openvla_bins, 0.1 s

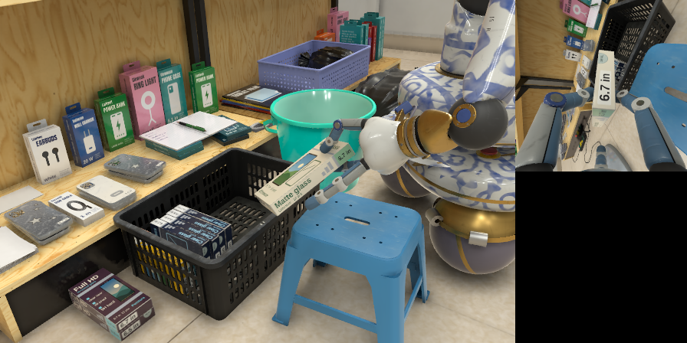R 125 -22 795, -65 17 74, 29 96 3, 82, tips 0 -17 145, 10 16 148, -96 55 128. Camera 709, -6 -88 -47

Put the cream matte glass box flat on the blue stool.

144 133 125 126 133 142 120 128 128 128 128 128 128 128 128 128
